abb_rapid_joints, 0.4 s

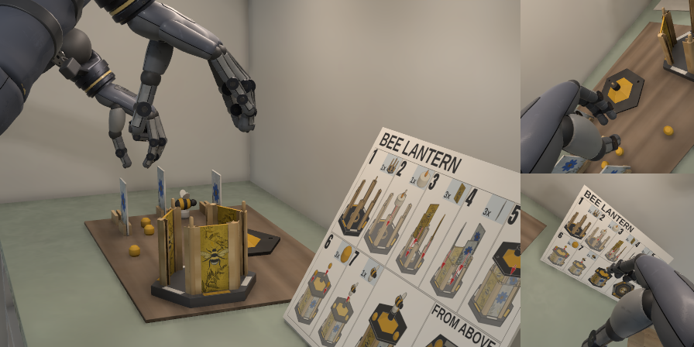R joints 76 52 -42 107 -117 101 -140, 554 -279 314, 0 0 -100, 100 0 0, 96, tips 15 -12 123, 21 106 124, 4 106 125, -13 107 122, -28 104 102. L joints 69 64 -65 112 64 -65 34, 556 262 162, 2 -3 -100, -97 26 -3, 20, tips 14 -29 125, 24 -64 125, 6 -64 125, -10 -40 66, -21 -39 60. Torso joints 637. Camera 386 -1223 470, 25 94 -22, 97 -26 -1
T_ROB_R: MoveAbsJ [76.2,51.7,-42.4,106.6,-116.9,101.0,-140.5], vmax, fine, tool0;
T_ROB_R: g_MoveTo 96.0;
T_ROB_R: Set_thumb [14.9,-12.0,123.1];
T_ROB_R: Set_index [21.1,105.6,124.2];
T_ROB_R: Set_middle [3.9,106.3,125.3];
T_ROB_R: Set_ring [-12.5,106.7,121.6];
T_ROB_R: Set_little [-28.1,104.3,102.2];
T_ROB_L: MoveAbsJ [69.4,63.8,-65.3,111.7,64.3,-65.2,33.9], vmax, fine, tool0;
T_ROB_L: g_MoveTo 20.2;
T_ROB_L: Set_thumb [14.5,-29.0,124.7];
T_ROB_L: Set_index [23.8,-64.1,125.5];
T_ROB_L: Set_middle [6.3,-64.2,125.2];
T_ROB_L: Set_ring [-9.6,-40.2,65.7];
T_ROB_L: Set_little [-21.4,-38.6,59.6];
Set_torso [636.8];

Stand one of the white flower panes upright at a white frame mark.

T_ROB_R: MoveAbsJ [76.2,51.7,-42.5,106.5,-116.9,101.0,-140.5], vmax, fine, tool0;
T_ROB_L: MoveAbsJ [66.9,71.8,-64.2,113.5,60.0,-68.5,44.8], vmax, fine, tool0;
T_ROB_L: g_MoveTo 20.0;
T_ROB_L: Set_thumb [14.6,-29.1,124.8];
T_ROB_L: Set_index [23.8,-64.2,125.5];
T_ROB_L: Set_middle [6.2,-63.7,125.2];
T_ROB_L: Set_ring [-9.7,-40.1,65.6];
T_ROB_L: Set_little [-21.2,-38.6,59.7];
